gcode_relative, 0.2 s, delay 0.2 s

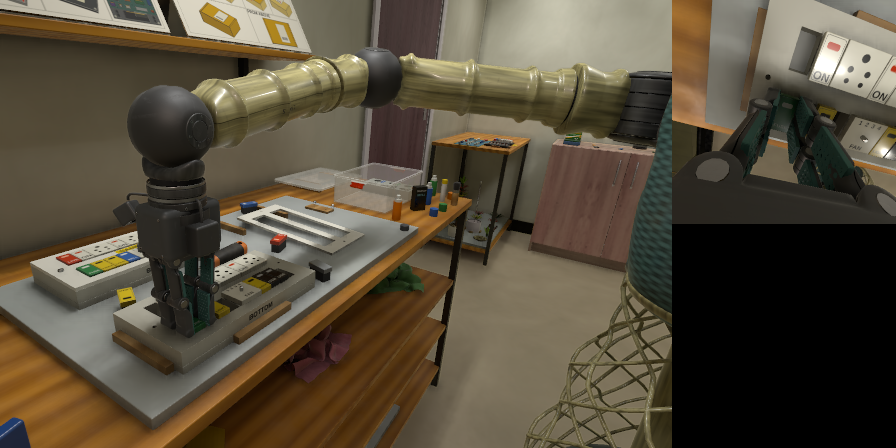R 897 -85 849, 0 1 -100, -73 -69 0, 21. Base. Camera 841 389 1138, -26 -91 -34, -97 25 5

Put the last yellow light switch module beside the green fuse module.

G91 G1 X0.1 Y-0.5 Z1.0 A0.0 B0.0 C0.0 S34.4
